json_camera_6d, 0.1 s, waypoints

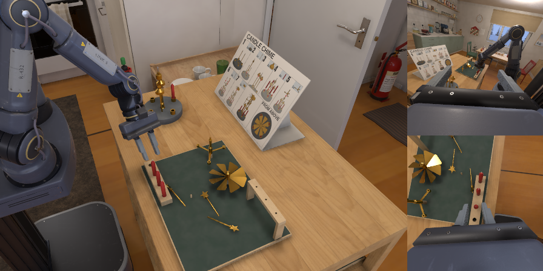R -164 56 1001, 30 90 30, -80 41 -44, 30. L -515 -514 1142, 71 53 -47, -69 39 -61, 110. Base. Camera 827, -1 -75 -66
{"right": {"position": [-0.164, 0.056, 1.001], "rotation": [0.527, 0.107, -0.843, -0.795, 0.413, -0.444], "gripper": 0.030}, "left": {"position": [-0.515, -0.514, 1.142], "rotation": [0.142, -0.755, -0.640, -0.690, 0.388, -0.611], "gripper": 0.110}, "base": [0.000, 0.000, 0.000]}

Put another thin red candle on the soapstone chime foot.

{"right": {"position": [-0.165, 0.059, 1.003], "rotation": [0.522, 0.110, -0.846, -0.799, 0.410, -0.440], "gripper": 0.030}, "left": {"position": [-0.514, -0.513, 1.142], "rotation": [0.144, -0.752, -0.643, -0.695, 0.386, -0.607], "gripper": 0.110}, "base": [0.000, 0.001, 0.000]}
